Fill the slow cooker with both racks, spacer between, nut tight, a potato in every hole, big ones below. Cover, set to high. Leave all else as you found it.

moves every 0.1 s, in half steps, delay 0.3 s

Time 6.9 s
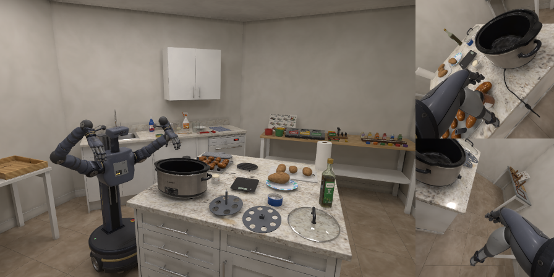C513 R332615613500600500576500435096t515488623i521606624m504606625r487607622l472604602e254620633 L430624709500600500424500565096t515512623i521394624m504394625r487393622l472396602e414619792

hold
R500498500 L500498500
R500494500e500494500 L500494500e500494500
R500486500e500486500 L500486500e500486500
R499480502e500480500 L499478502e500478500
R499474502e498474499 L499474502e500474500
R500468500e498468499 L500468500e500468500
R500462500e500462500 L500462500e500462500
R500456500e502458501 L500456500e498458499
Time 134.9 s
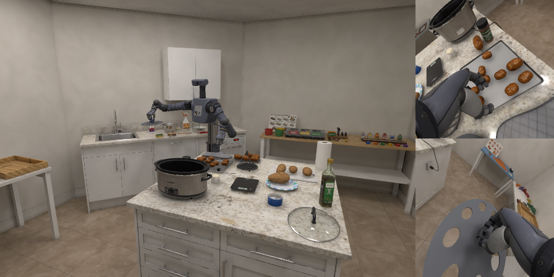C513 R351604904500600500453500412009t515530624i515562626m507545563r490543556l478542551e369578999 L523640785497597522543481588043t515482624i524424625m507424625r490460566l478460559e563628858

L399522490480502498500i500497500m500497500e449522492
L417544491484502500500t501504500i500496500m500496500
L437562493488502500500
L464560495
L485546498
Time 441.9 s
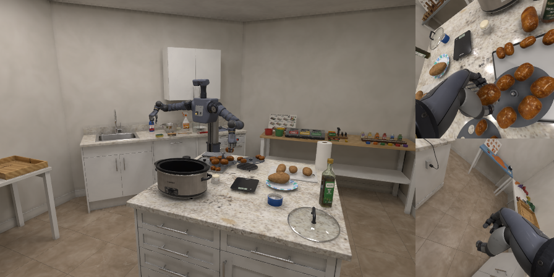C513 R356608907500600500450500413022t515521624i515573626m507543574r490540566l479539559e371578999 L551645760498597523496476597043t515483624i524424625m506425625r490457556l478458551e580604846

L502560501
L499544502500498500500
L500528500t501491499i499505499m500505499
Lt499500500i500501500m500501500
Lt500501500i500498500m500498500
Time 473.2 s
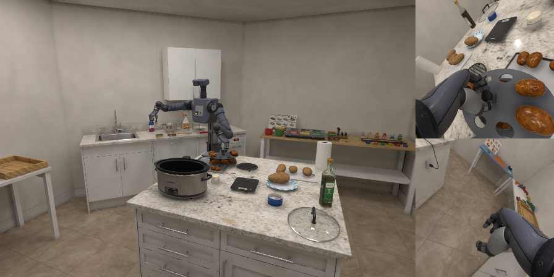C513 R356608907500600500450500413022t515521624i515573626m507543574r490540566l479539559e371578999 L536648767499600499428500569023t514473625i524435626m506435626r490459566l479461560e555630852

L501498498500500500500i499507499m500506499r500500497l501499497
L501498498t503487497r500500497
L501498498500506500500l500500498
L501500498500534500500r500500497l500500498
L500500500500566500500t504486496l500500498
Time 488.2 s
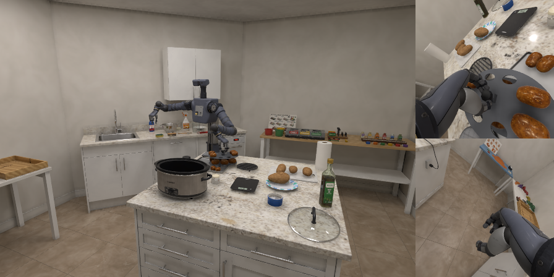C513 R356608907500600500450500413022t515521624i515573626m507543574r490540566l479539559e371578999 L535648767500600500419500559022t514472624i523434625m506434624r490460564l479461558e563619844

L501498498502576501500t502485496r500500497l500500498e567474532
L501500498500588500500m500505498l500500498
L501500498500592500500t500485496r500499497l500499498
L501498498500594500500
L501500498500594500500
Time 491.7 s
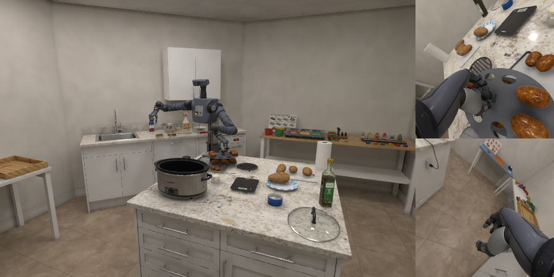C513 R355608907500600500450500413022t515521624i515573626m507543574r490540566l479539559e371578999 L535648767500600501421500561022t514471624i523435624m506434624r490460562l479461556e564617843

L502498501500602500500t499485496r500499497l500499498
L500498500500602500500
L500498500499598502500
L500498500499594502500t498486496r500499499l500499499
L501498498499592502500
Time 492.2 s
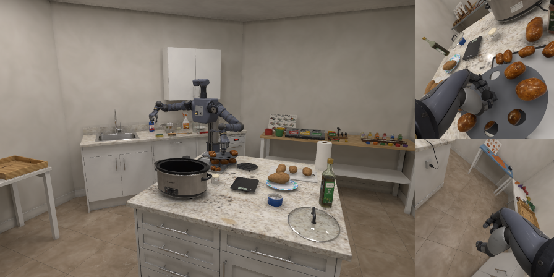C513 R356608907500600500450500413022t515521624i515573626m507543574r490540566l479539559e371578999 L535648767500600501490499600021t517471624i524435625m506435625r490460558l479460553e582610853

L501498498499590502500
L501498498499588502500t499492498i499503499m500504499
L500498500499582502500t500499500i500501500m500501500
L500498500499554502500t500501500i500499500m500499500
L500498500501496503500t500502500i500497500m500497500
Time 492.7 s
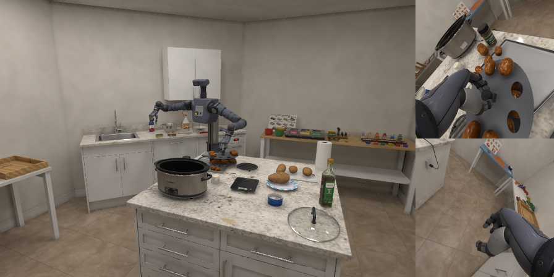C513 R356608907500600500450500413022t515521624i515573626m507543574r490540566l479539559e371578999 L536648767501600501569499572021t516471624i524435625m506435625r490459557l478459552e589601854

L500498500502444501500t499503500i500497500m500496500e510522531
L501500503500418500500i500497500m500497500e496558544
L499500502500410500500e484564539
L498500499500406500500
L499500497501404498500r500501504l501502503
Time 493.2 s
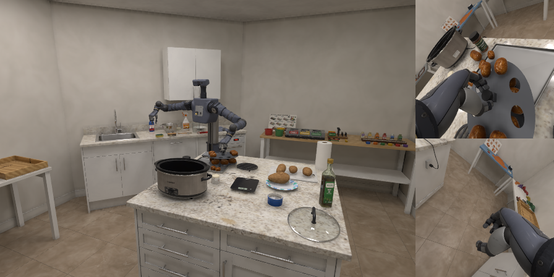C513 R356608907500600500450500413022t515521624i515573626m507543574r490540566l479539559e371578999 L536648767500600501571499570028t516475624i524432625m506431625r490459557l478459552e587601852

L499500497501402498500m500499500l500502506
L500500500500400500500t499501500i500499500r499499505
L499500502501398498500r500500505l500501503
L500500500501400498500t499495500i500502501m500504500r500500505l501500503e435520449
L498500499501410498500t500488500i500510501m500512500
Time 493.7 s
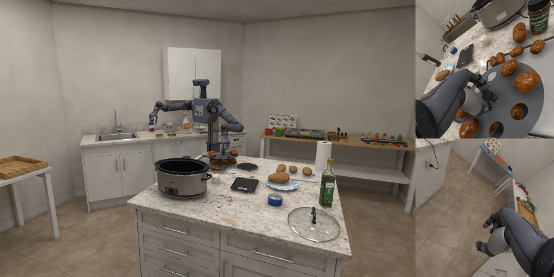C513 R356608907500600500450500413022t515521624i515573626m507543574r490540566l479539559e371578999 L536648767499600501490499599030t516476624i524431625m506430625r491460560l479461556e581613856

L500502500502424497500t500489500i500511500
L500500500502454497500t501497499i500499499m500499499
Lt503491496i499498498m500499497r500500498l500500498
Lt504485495i498501498m500502497r500500497
Li499505499m500505498l501500497
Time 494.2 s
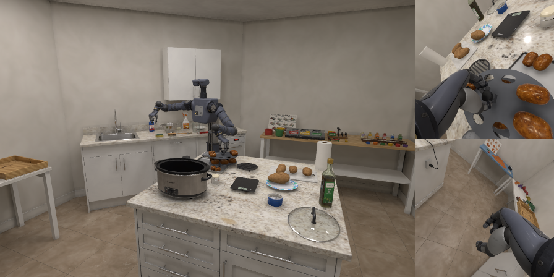C513 R355608907500600500450500413022t515521624i515573626m507543574r490540566l479539559e371578999 L536648766499600499421500561022t513473626i525436626m506436627r490459566l479461559e565620846

L501498498500506500500t503485496i499507498m500506498r500500497l501500497
L502498497500532500500r500500497
L502498497500564500500i499507498l500500498
L503498499500588500500m500505499r499500497l500500498
L501498498500602500500l500500498
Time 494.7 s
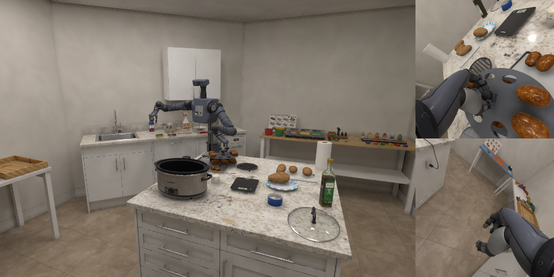C513 R355608907500600500450500413022t515521624i515573626m507543574r490540566l479539559e371578999 L535648767500600500422500563022t514471624i523434625m506435624r491459562l479461556e563620845

L501498498500606500500r500499497l500499498
L499498497500606500500
L499498497499602502500
L498498499499596502500r500499498l500499499
L498498499499592502500
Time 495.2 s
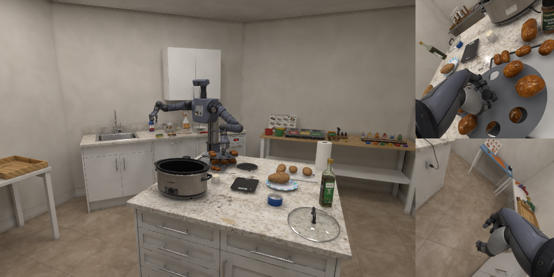C513 R356608907500600500450500413022t515521624i515573626m507543574r490540566l479539559e371578999 L536648767500600501497499600022t515471624i523434625m506436624r490459558l479460553e580614855

L498498499499592502500
L498498499499590502500t500492498i500503499m500503499
L498498499500584500500t500499500i500501500m500501500r500500501
L498498499500550500500t500501500i500499500m500499500
L498498499500488500500t500502500i500497500m500497500
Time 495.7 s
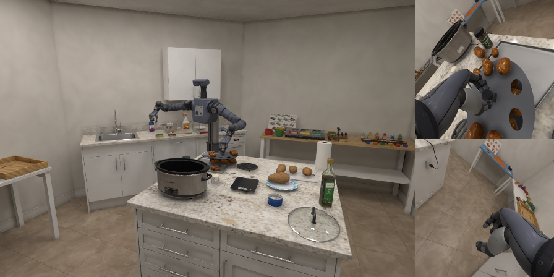C513 R356608907500600500450500413022t515521624i515573626m507543574r490540566l479539559e371578999 L536648767500600500576500565022t515471624i523434625m506436624r490458556l478459552e587603854

L499498502500438500500t499502500i500497500m500496500e512528539
L500500504500414500500i500499500e496564551
L501500503500406500500e486568545
L500500500500402500500
L498500499498398499500i500499500m500499500r500501504l500500503
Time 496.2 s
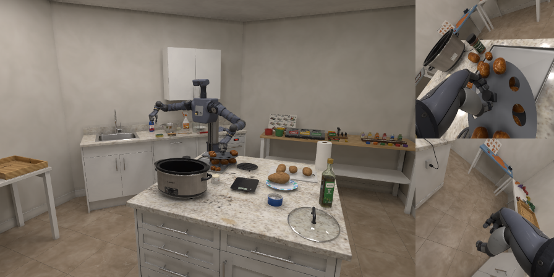C513 R356608907500600500450500413022t515521624i515573626m507543574r490540566l479539559e371578999 L536648766500600501576499566029t515475625i524431625m506432625r490458557l478459552e586603851

L498500499499396497500t500501500l500501503
L500498500501394498500m500498501l501502504
L500500500500394500500r500500502l501501504
L498500499499396497500t500494500i500503501m500504501r499501505l500501505e430520453
L498500499499406497500t500488500i500510501m500512500
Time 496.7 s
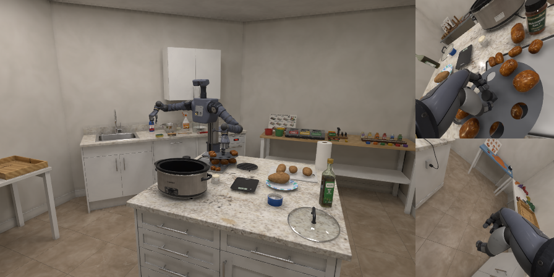C513 R356608907500600500450500413022t515521624i515573626m507543574r490540566l479539559e371578999 L536648767499600501492499600030t515476625i524431625m506431625r491459561l478460554e580616857

L500498500499424497500t500489500i500511501l500500502
L500500500501456498500t501500499i500506499m500503499r500500501
Lt502492498m500504498
Lt503485496i499505498m500506497r500499498l500500498
Lt504480495i499506498m499508497r500500497l501500497
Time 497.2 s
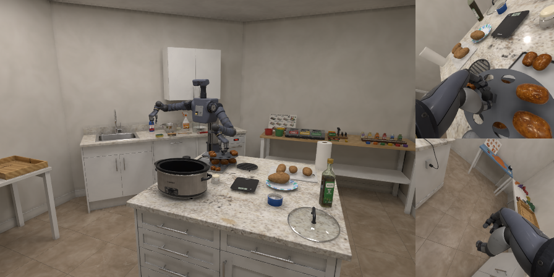C513 R355608907500600500450500413022t515521624i515573626m507543574r490540566l479539559e371578999 L535648767499600499421500562022t513473626i524436627m507435627r490460566l478461560e562622847

L499500502500506500500t504484496i499505498m499507497
L500500500500534500500i499506498r500500497l501499497
L501500498501564498500i498507498r500500497
L501500498500584500500t502484496i499508498l500500498e574474536
L499500497499594502500t501483495m500507497r500500497l500500498
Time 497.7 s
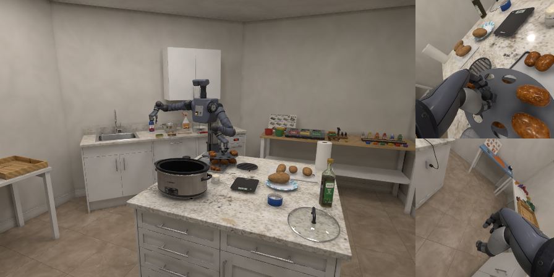C513 R355608907500600500450500413022t515521624i515573626m507543574r490540566l479539559e371578999 L535648767500600500423500564021t514472625i524436626m506436626r490460563l479461557e561622846

L498500499500598500500t500481495i499510497m500508497l500500498
L498498499500600500500r500499497l500499498
L498500499499600502500l500499498
L498500499499598502500r500499498
L497498501499596502500
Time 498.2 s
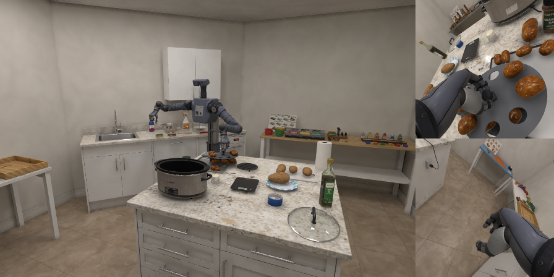C513 R356608907500600500450500413022t515521624i515573626m507543574r490540566l479539559e371578999 L536648767501600501496499600021t515472625i524436626m506436625r490460559l479460553e578616855

L497498501499596502500r500499499l500499499
L497500501499598502500e486476457
L496500500500598500500t501486496i499507498m500506498
L496498500502590501500t500495499i500502499m500502499
L497498501501570503500t500501500i500499500m500499500r500501500l500501501
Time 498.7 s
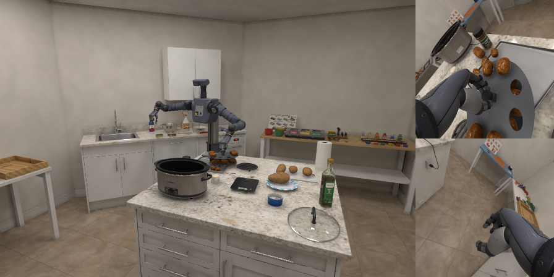C513 R356608907500600500450500413022t515521624i515573626m507543574r490540566l479539559e371578999 L535648767501600500577499564021t514472625i524436625m506437626r490459557l478459551e586605854

L497498501499514502500t500501500i500497500m500497500
L498500503500456500500t499502500i500496500m500496500
L500500507501422498500t499503499i500495500m500495500
L501498505500410500500t501503499i500496500m500495500r500501502l500500502e530526556
L499500502500406500500t502501499r500501506l501501503e509546552
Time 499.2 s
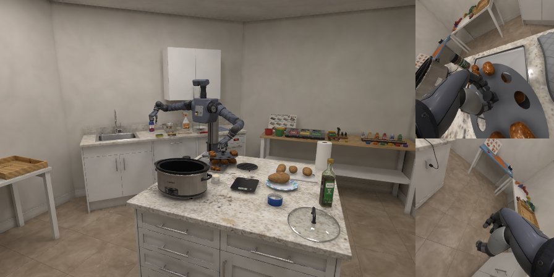C513 R355608907500600501450500413022t515521624i515573626m507543574r490540566l479539559e371578999 L535648766500600500597500522026t514476625i524435625m506435625r490459557l478459552e580600843

L498502499500404500500r500500505
L498502499500402500500t501499500r500500504l501502503e488540525
L500502500501402498500t500499500i499500500r500500502l501502503
L500500500499402497500r500500502
L500500500499400497500r500500502l500500502
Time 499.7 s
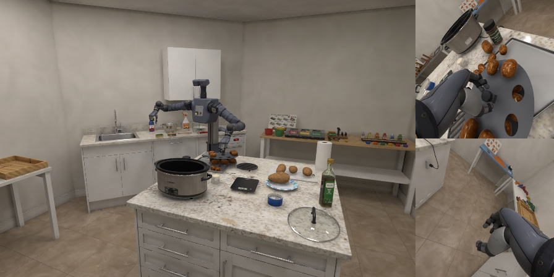C513 R356608907500600500450500413022t515521624i515573626m507543574r490540566l479539559e371578999 L535648767500600501547500588033t515478624i524430625m506430626r490460562l478460555e585608856

L499500502501400498500r500500502
L498500499501400498500t500498500i500502500m500503500r500500502l500499502e435520453
L498500499501408498500t500489500i500511500m500511500
L500500500501420498500t500488500i500512500m500512500
L499500502501448498500t500499500i500501500m500501500
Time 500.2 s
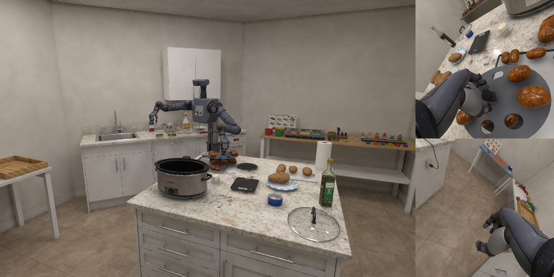C513 R356608907500600500450500413022t515521624i515573626m507543574r490540566l479539559e371578999 L535648767499600500457499590032t515477624i523430625m506430626r490460565l479462558e575618853

Lt502494497i499500498m500502497r500499499l500500499
Lt503487496i499502498m500505496r500500497l501500497
Lt503486496i499506498m500508496
Lt503486496i499508498m500508497r500500497
Lm500509497r500500497l501500497
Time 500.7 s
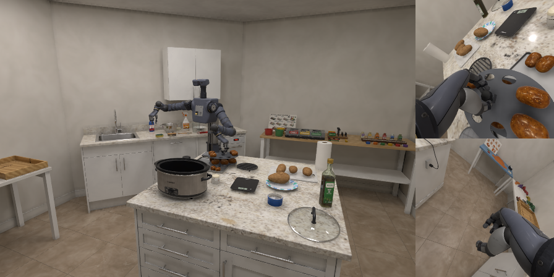C513 R356608907500600500450500413022t515521624i515573626m507543574r490540566l479539559e371578999 L535648767500600500420500560024t514473624i524434625m506434626r490460565l479461559e561621845

hold
Lr500500497
Lr500500497l500500498
hold
hold
L502498501500528500500r499499498l500499499
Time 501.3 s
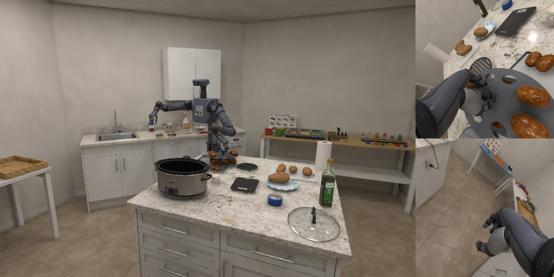C513 R356608907500600500450500413022t515521624i515573626m507543574r490540566l479539559e371578999 L535648767500600500420500560022t515472624i524435625m506435625r491460560l480461554e561621845

L502498501500558500500e559482525
L501498503500578500500
L500498500500588500500t500485496m500507497r500499499l500499499
L500498500500592500500
L499496502500592500500
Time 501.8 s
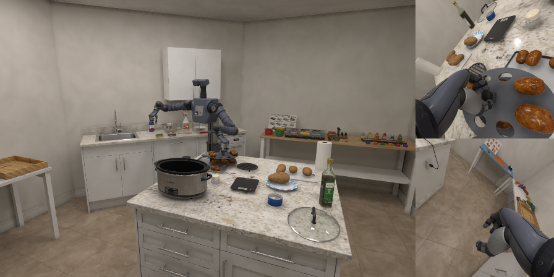C513 R356608907500600500450500413022t515521624i515573626m507543574r490540566l479539559e371578999 L535648767500600500440500580022t517472624i524435625m506435625r490460557l479460552e567619848

L499498502499592502500t499486496r500498499l500499499
L502498501501592503500
L502496501501592503500
L500498500500592500500
L500498500500592500500
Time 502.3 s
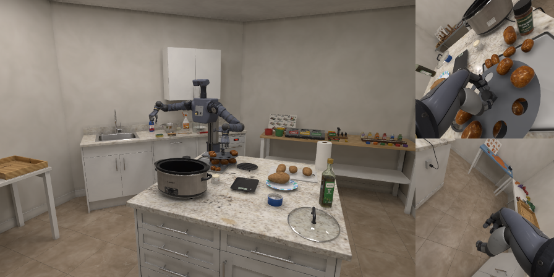C513 R356608907500600500450500413022t515521624i515573626m507543574r490540566l479539559e371578999 L535648767501600500522499598022t516472624i524435625m506435625r490458556l478459551e583611857

L500496500499590502500t500489497i499506498m500505498
L500496500499584502500t500496499i500502499m500502499
L500496500500566500500t500501500i500499500m500499500
L500496500500512500500t500502500i500498500m500498500
L499498502500458500500t499503500i500497500m500496500
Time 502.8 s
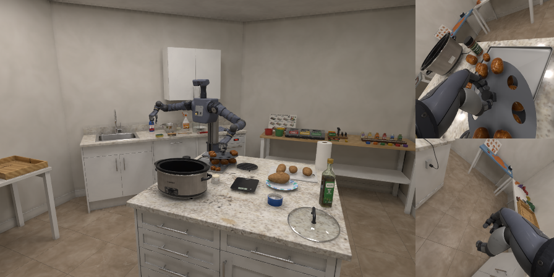C513 R356608907500600500450500413022t515521624i515573626m507543574r490540566l479539559e371578999 L536648767500600500588500548022t516472624i524435625m506435625r490457556l478458551e586602851

L500500504502426501500
L501498503500412500500m500498500
L500500500500410500500m500499500r500500501l500500501
L498502499500412500500i500499500m500499500r500500503l500501503e500524523
L498502499500410500500t499501500r500501504l501503504
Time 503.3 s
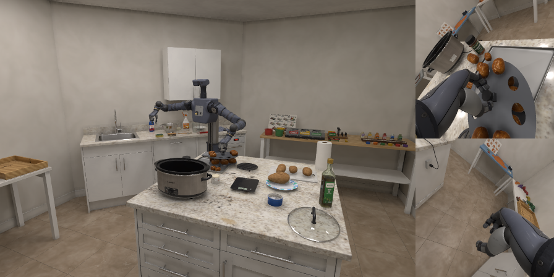C513 R356608907500600500450500413022t515521624i515573626m507543574r490540566l479539559e371578999 L536648767500600501577499564029t516476624i524431625m506431625r490457556l478458551e586602851

L500500500500408500500r500502507l500501504
L499500502500406500500r500501504l500501502
L499500502501406498500r499499504l500500502
L498500499501408498500r500500502
L498502499501408498500t500497500i499502500m500503500r500501503l501501504
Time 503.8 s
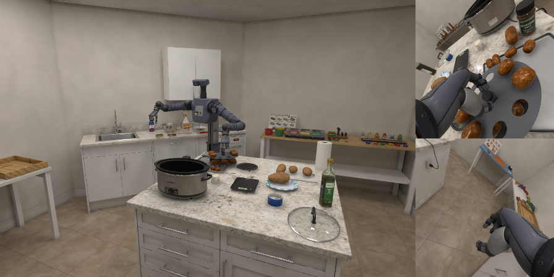C513 R356608907500600500450500413022t515521624i515573626m507543574r490540566l479539559e371578999 L536648767500600500503500600031t515476624i524430625m506430625r490459562l478460555e586608856

L500502500501416498500t500489500i499511500m500511500
L499500502501428498500m500511500
L499500502503456499500t500500499i500498500m500499500
L499502502503484499500t502495498i499497499m500500498r500500499l500499499
L501502503t503489496i499500498m500504496r500500497l501500497
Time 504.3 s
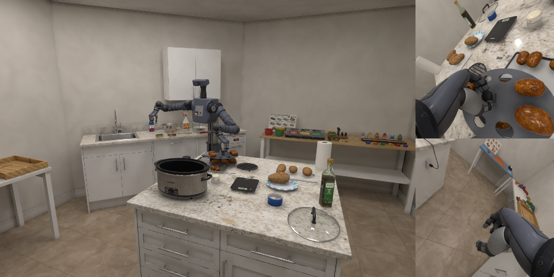C513 R356608907500600500450500413022t515521624i515573626m507543574r490540566l479539559e371578999 L535648766500600499428500570023t515474625i524435625m506435626r490460566l479461559e571616846

Lt502487497i499505499m500506497
L502498501500504500500t502486497i500507499m499508498r500500497l501500497
L502498501500528500500t501487497m499507498r500500497l501500497
L503498499502558501500t501486496m499508497e556476523
L502500501502582501500t500486496r500500497l500500498
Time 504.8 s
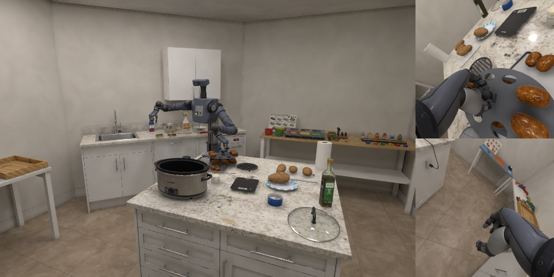C513 R356608907500600500450500413022t515521624i515573626m507543574r490540566l479539559e371578999 L535648767500600500420500560022t515472624i523434625m507434625r490460563l479461557e565617844

L502500501500596500500r500500497l500500498
L502498501500600500500
L502498501500600500500
L503498499499598502500t498487496i499506498m500507498r499499498l500499499
L503498499499594502500
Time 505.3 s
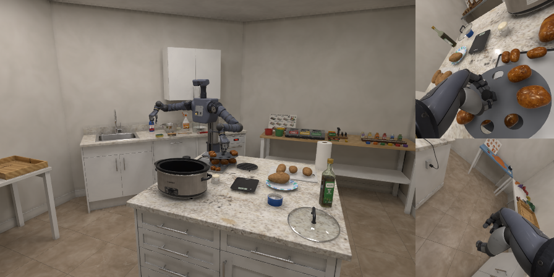C513 R356608907500600500450500413022t515521624i515573626m507543574r490540566l479539559e371578999 L535648767501600501474499597021t517471624i524435625m506435625r491460559l479461553e579612851

L503498499499592502500
L501498498501590503500
L501498498501586503500t499493498i499503499m500504498
L501498498499580502500t500499500i500501500m500501500
L501498498499548502500t500501500i500499500m500499500
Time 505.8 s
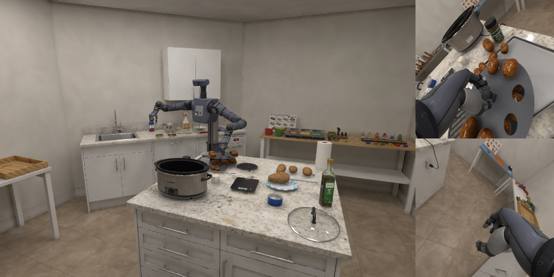C513 R356608907500600500450500413022t515521624i515573626m507543574r490540566l479539559e371578999 L536648767501600501559499581021t516471624i524435625m506435625r490459557l479460552e589602855

L501498498499488502500t500502500i500497500m500497500
L500500500502440501500t499502500i500497500m500496500e509526533
L501500503502418501500m500497500e494560543
L499500502500410500500e483564537
L498500499499406497500
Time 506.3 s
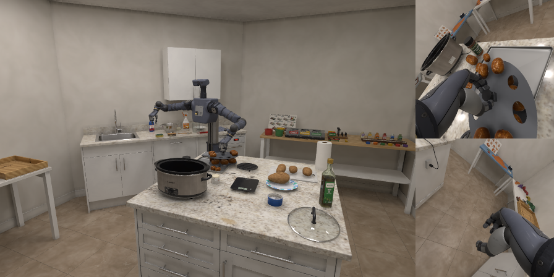C513 R356608907500600500450500413022t515521624i515573626m507543574r490540566l479539559e371578999 L536648766500600500581499559026t517474624i524433625m506433625r490459557l479460552e587599850

L498500499501404498500r500500501l500500501
L498500499500402500500t499501500i500499500m500499500r500501504l500500503
L498502499501400498500
L497500501501398498500t499501500r500500504
L499500502501400498500t499495500i500504500m501505500r500500506l501501506e436520451
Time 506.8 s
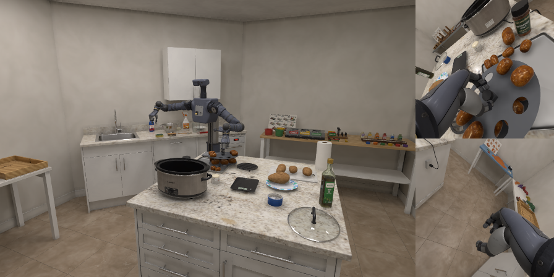C513 R356608907500600500450500413022t515521624i515573626m507543574r490540566l479539559e371578999 L536648767500600501507499600029t517475624i524431625m506431625r490459558l479460552e584611857

L500502500501410498500t499489500i500511500m501511500
L500500500502428497500t499496500i500504500m500503500
L500500500502458497500t501496498i499499499m500499499r500499500l500499500
Lt503489496i499500498m499502497r500500497l500500498
Lt504485495i499503498m500505497l501500497
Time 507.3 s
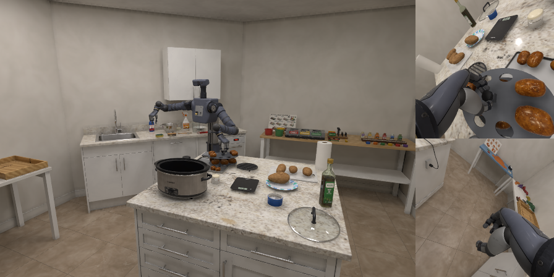C513 R355608907500600500450500413022t515521624i515573626m507543574r490540566l479539559e371578999 L536648767499600500427500569023t514473625i524436626m507435626r490460566l479461559e568619847

Lt503489497i499503499m500504498r500500497l501500497
L502498501500506500500t502487497i499504499m500505498r500500497
L503498499502532501500t501488497r500500497l500500497
L503498499502560501500t501489498m500505499r500500497l500500498
L502498501499578502500t500491498i500503500m500503500r500500497l500500498e571474537
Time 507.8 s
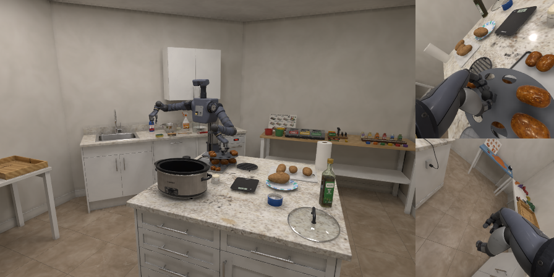C513 R356608907500600500450500413022t515521624i515573626m507543574r490540566l479539559e371578999 L535648767500600500420500560023t515472624i523434624m506434624r490460563l479461556e563620844

L503498499499588502500t500489497m500503499r500499497l500499498
L503498499499594502500t499487496i500505499m500504498l500499498
L501498498499594502500m500505498r500499498
L501498498500594500500t498486496i499507498m500506498r500499498l500499499
L501498498500594500500l500499499
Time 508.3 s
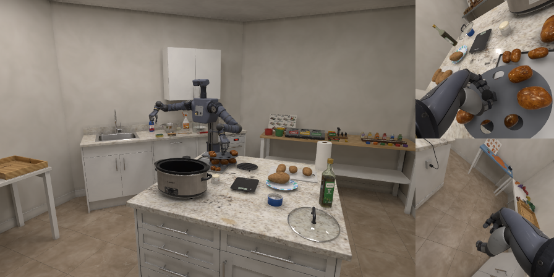C513 R356608908500600500450500413022t515521624i515573626m507543574r490540566l479539559e371578999 L536648767500600501472499596022t517472624i524434625m506434624r490460558l479460553e577615852

L501498498499594502500i499506499r499499499
L500498500498592503500r499498499l500499499
L501498498499592502500
L501498498499592502500t499490498i499504499m500504499r500499500
L500498500499584502500t500497500i500501500m500501500r500501500
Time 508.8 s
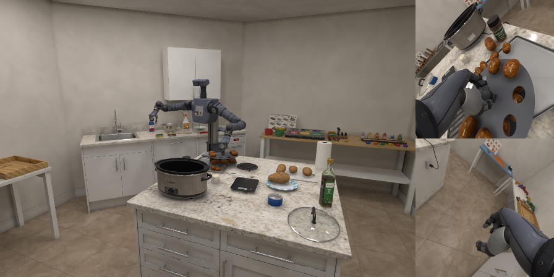C513 R356608907500600500450500413022t515521624i515573626m507543574r490540566l479539559e371578999 L536648767501600501555499583022t516471624i524435625m506434624r490458556l478459551e587605856

L498498499499562502500t500501500i500499500m500499500l500501501
L500498500502508501500t500502500i500498500m500498500r500501500
L500498500502454501500t500502500i500497500m500497500
L501500503500426500500m500498500
L501498503500416500500e522518545
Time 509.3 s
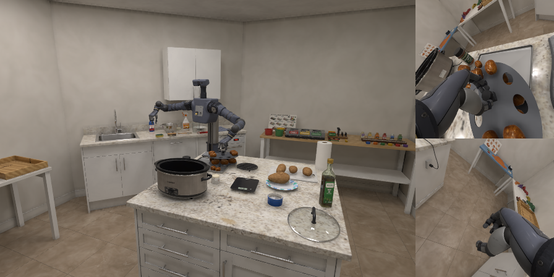C513 R356608907500600500450500413022t515521624i515573626m507543574r490540566l479539559e371578999 L536648766500600500595500530025t517474624i524434625m506434625r490458556l478459551e583599846

L499500502500412500500t500501500r500501502l501500501e503538539
L498500499500408500500t499501500i500499500m500499500r500501506l501502503e488546528
L498500499500406500500
L498500499501406498500t499501500i500499500m500499501l501501505
L498500499501408498500r500500502
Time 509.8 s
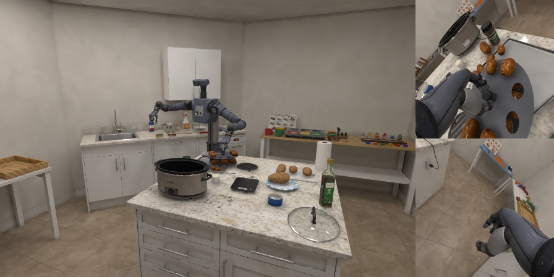C513 R356608908500600500450500413022t515521624i515573626m507543574r490540566l479539559e371578999 L536648767500600501551500586029t516475624i524431625m506431625r490459557l478459552e587605855

L500500500501408498500t500501500r500500502l500500503
L500502500501406498500r500500502l500500502e448520458
L498502499501408498500t500495500i500504500m500504500r500500503l500500502
L500502500501416498500t500489500i500512500m500512500e439514453
L499500502503430499500t500495499i500502500m500502499
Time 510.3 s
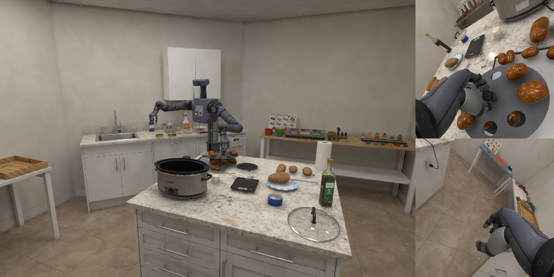C513 R356608907500600500450500413022t515521624i515573626m507543574r490540566l479539559e371578999 L536648767499600500467500594031t515476624i524430625m506430625r490460563l478461558e579614854

L502500501503460499500t501491497i499501499m500502498r500500498l501500498
L500500500503486499500t503485495i499502498m499504496r500500497
Li499504498
L502498501t503485496i499506498m500507498r500500497l501500497
L503498499501506498500t503482495i499508498m500508498r500500497
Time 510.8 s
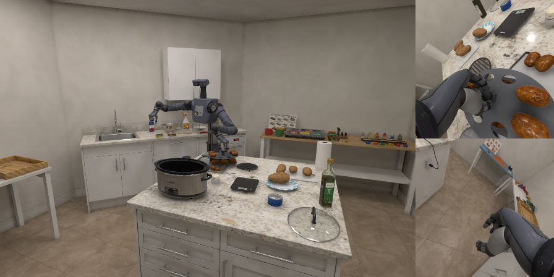C513 R355608907500600500450500413022t515521624i515573626m507543574r490540566l479539559e371578999 L535648767499600500420499560024t514473624i524434625m506434625r490460565l479461558e565618844

L503498499501538498500t504472490i498513496m500513495
L503498499500570500500t504469487i498515495m499514494r500500497l500500498
L503498499500586500500t504467487i498515495l500500498
L501498498500588500500r500499497l500500498
L501498498500588500500i498516495l500499498
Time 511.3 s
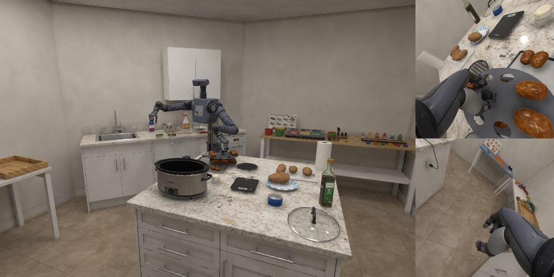C513 R355608907500600500450500413022t515521624i515573626m507543574r490540566l479539559e371578999 L535648767500600501432500574021t515471624i523435625m506436624r490460561l479461555e568617845

L500498500500590500500r500499498
L500498500499590502500
L501498498501590503500
L501498498499588502500t502469487r499499499l500499499
L500498500500588500500
